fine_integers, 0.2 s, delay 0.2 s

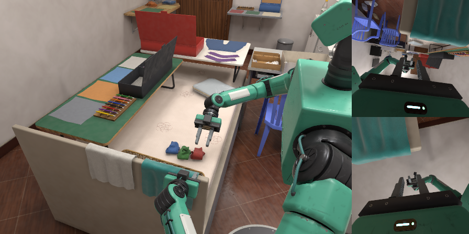R 424 -89 461, -1 91 -42, -100 0 1, 35. L 422 101 463, 1 -91 -42, 100 1 0, 35. Base. Camera 254 704 1150, 28 -77 -57, -94 -34 0
42433,-8905,46056,-15223,15254,9796,3513,42228,10145,46282,15151,15211,-9677,3526,0,0,0

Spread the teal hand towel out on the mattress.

42900,-8813,39434,-15140,15315,9777,3513,42855,9899,39721,15218,15158,-9766,3526,3,12,0
